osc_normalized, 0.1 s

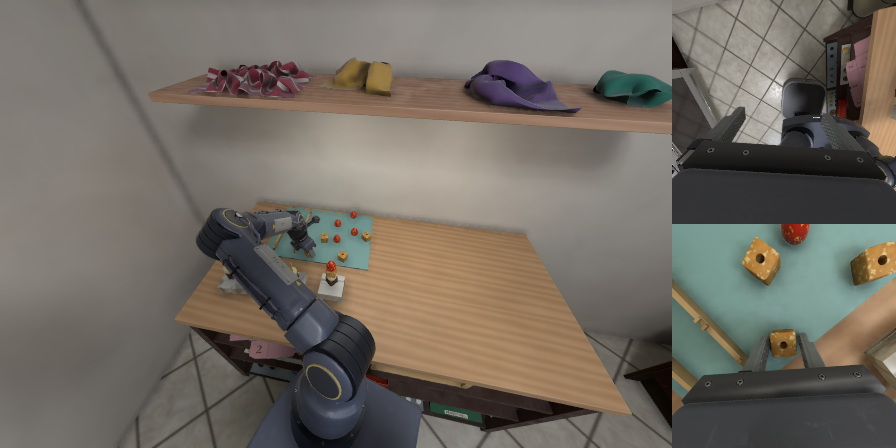R 382 -582 830, -10 -24 -97, -93 36 1, 42. L 371 246 1285, 0 0 -100, 0 -100 0, 110. Base. Head -64 43. Camera 9 -75 1577, 32 -65 -69, -90 -44 0

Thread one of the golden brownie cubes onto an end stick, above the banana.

[0.000, 0.000, 0.000, 0.000, 0.000, 0.000, 0.23, 0.000, 0.000, 0.000, 0.000, 0.000, 0.000, -1.00, 0.000, 0.000, 0.000, 0.000, 0.000]
